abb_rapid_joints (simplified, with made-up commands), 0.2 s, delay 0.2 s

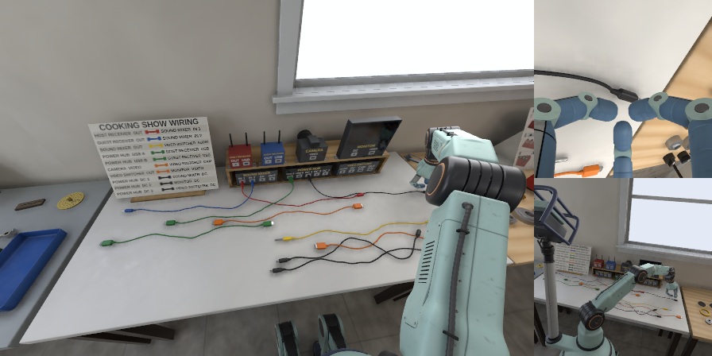R joints 42 51 49 -13 60 64, 468 -536 42, -6 -38 -92, -14 -91 38, 13, tips 0 -14 133, 12 7 133, -13 7 133. Torso joints 164. Base. Head -8 45. Camera 61 198 596, 70 -10 -71, -14 -99 0
MoveAbsJ [41.7,51.2,48.7,-13.5,60.4,63.8], v10, fine, tool0;
g_MoveTo 13.0;
Set_thumb [0.0,-14.4,132.6];
Set_index [12.3,7.5,132.7];
Set_middle [-12.8,7.1,132.5];
Set_torso [163.7];
Set_base [0.0,0.0,0.0];
Set_head [-8.0,45.0];

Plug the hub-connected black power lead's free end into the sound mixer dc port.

MoveAbsJ [41.5,53.3,47.7,-15.1,59.4,66.9], v50, fine, tool0;
g_MoveTo 13.2;
Set_thumb [0.0,-14.3,132.6];
Set_index [12.9,8.2,132.7];
Set_middle [-12.5,7.8,132.2];
Set_base [0.1,0.0,0.0];
Set_head [-8.0,45.1];
